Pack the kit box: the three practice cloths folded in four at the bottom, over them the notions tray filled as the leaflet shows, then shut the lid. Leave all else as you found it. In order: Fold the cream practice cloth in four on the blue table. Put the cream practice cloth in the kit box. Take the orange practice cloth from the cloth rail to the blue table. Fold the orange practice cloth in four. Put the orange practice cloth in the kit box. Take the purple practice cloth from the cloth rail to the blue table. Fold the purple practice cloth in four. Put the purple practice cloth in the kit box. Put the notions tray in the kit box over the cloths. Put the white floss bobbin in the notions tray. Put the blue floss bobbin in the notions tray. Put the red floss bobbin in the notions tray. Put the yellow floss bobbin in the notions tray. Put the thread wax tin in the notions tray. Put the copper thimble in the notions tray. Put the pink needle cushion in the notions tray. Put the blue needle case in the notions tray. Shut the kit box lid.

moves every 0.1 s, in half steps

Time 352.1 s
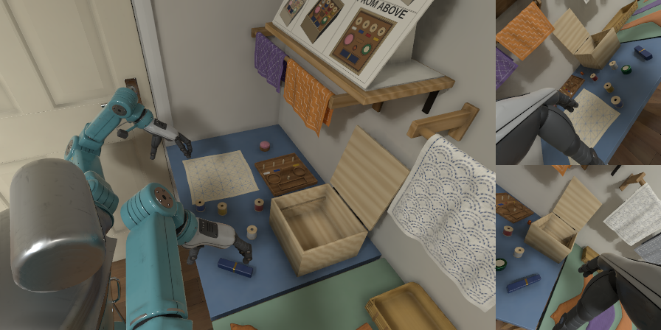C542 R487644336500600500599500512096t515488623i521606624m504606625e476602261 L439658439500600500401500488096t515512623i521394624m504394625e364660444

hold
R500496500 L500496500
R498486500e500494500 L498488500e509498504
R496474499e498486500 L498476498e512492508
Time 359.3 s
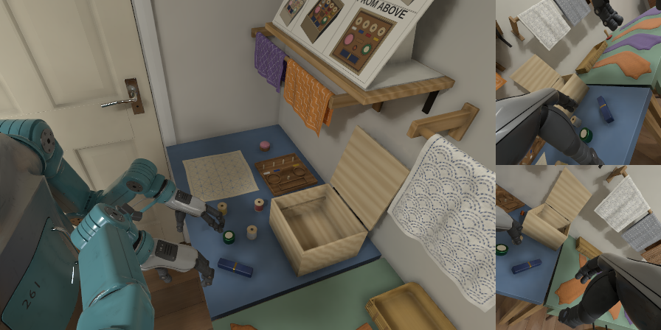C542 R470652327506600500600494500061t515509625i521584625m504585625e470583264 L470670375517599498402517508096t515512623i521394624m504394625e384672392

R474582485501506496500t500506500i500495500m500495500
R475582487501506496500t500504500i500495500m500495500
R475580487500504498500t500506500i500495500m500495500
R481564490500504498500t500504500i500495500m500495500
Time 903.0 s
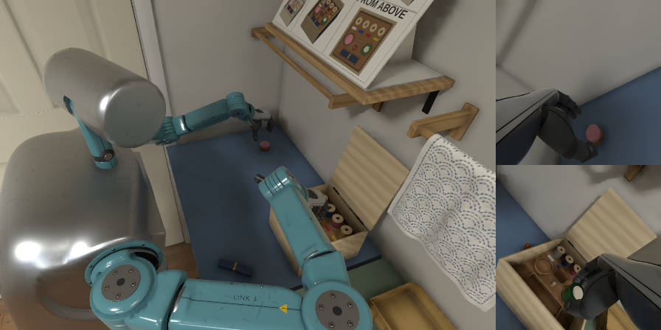C542 R545660375505600500589495545031t516524624i521569625m504571625e532611291 L519674494510599510429514431061t515491624i521415625m504415625e428655470

R557524490500516500500e500508498
R550534495500514500500e500512502
R539546500500510498500e501520506
R527554502500506498500e502526508
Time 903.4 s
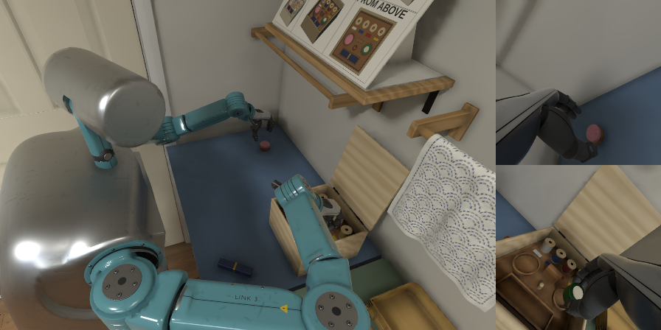C542 R554668374505600499593496537031t516524624i521569625m504571625e532614291 L519674494510599510429514431061t515491624i521415625m504415625e428655470

R517548503502504500500
R508534500
R504516499
hold
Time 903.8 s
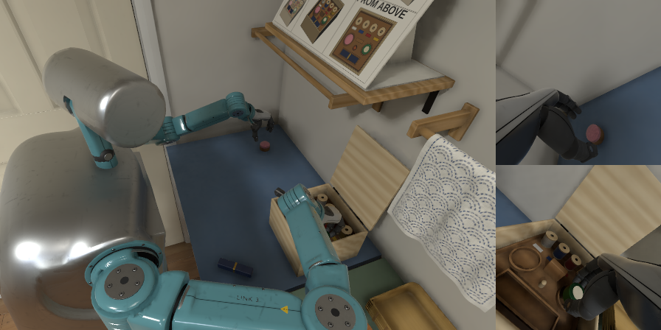C542 R556674374505600500593495535031t516524624i521569625m504571625e533618292 L519674494510599510429514431061t515491624i521415625m504415625e428655470

hold
R500500500
hold
R500502502
R500506502
R498508502t500514497m501496499
R498508502
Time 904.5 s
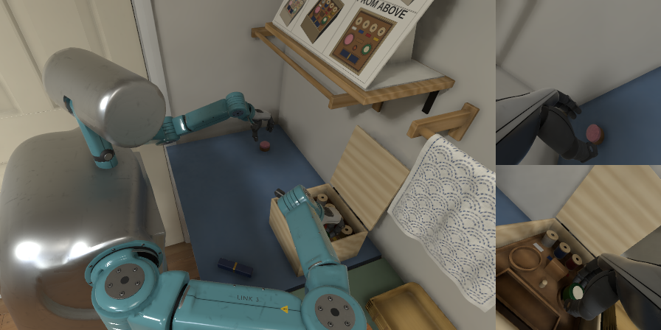C542 R556675374505600500593495535031t516524624i521569625m504571625e533618292 L519674494510599510429514431061t515491624i521415625m504415625e428655470

R498510502
R500510500
R500510500
R500500500
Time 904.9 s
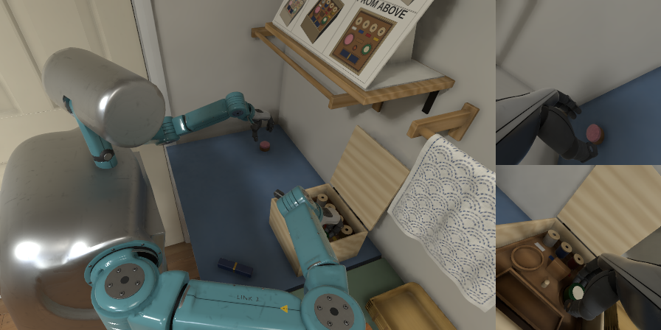C542 R556676375505600501593495535031t515524624i521568625m505571625e533619292 L519674494510599510429514431061t515491624i521415625m504415625e428655470

hold
hold
hold
hold
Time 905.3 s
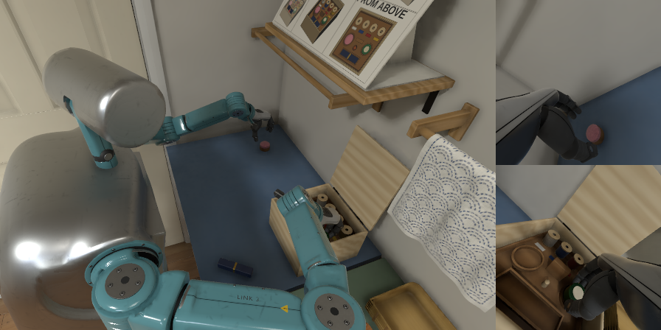C542 R556676374505600500593495535031t515524624i521568625m505571625e533619292 L519674494510599510429514431061t515491624i521415625m504415625e428655470

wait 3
R500500502
hold
R498502502t502514497i499492498m500495499
R498506502
R500508500
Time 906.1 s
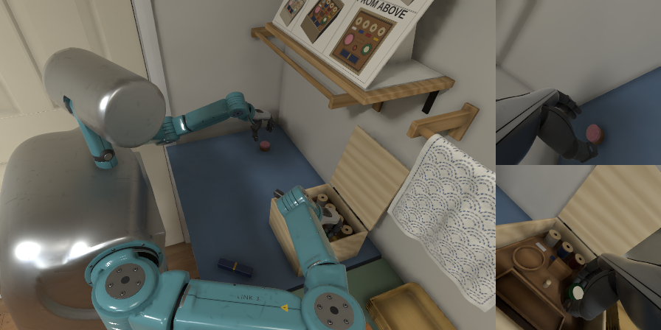C542 R556677375505600500593495535031t515524624i521568625m505571625e533619293 L519674494510599510429514431061t515491624i521415625m504415625e428655470

hold
hold
hold
Rt501508498i500496499m500498499
Rt500501500i500499500m500499500
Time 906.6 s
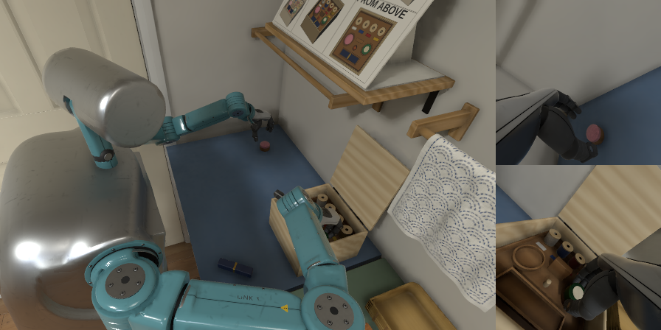C542 R556677375505600500593495535032t516524624i521569625m505572625e533620293 L519674494510599510429514431061t515491624i521415625m504415625e428655470

Rt500499500i500501500m500501500
Rt500498500i500501500m500502500
Rt500498500i500502500m500502500
Rt500497500i500503500m500503500
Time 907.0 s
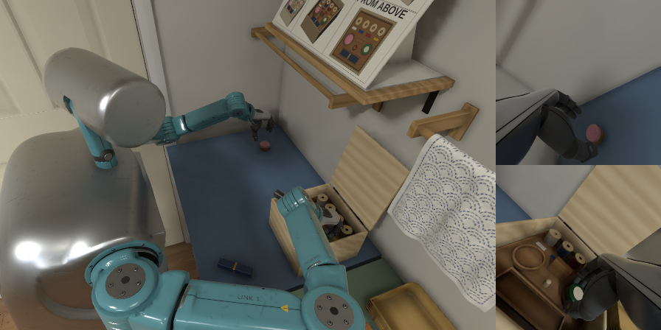C542 R556677375505600500593495535036t515521624i521571625m505574625e533620293 L519674494510599510429514431061t515491624i521415625m504415625e428655470

Rm500501500
Rt500498500
Rt500498500i500503500m500501500
Rt500498500i500503500
hold
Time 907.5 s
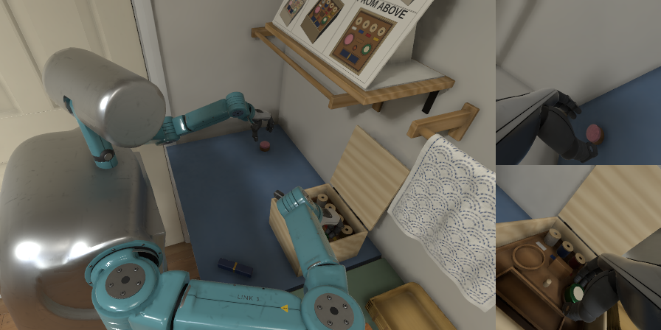C542 R556677375505600500593495535042t515518624i521576625m505576625e533620293 L519674494510599510429514431061t515491624i521415625m504415625e428655470

hold
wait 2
R500496500
R500492500
R500484500t500499500i500501500m500501500
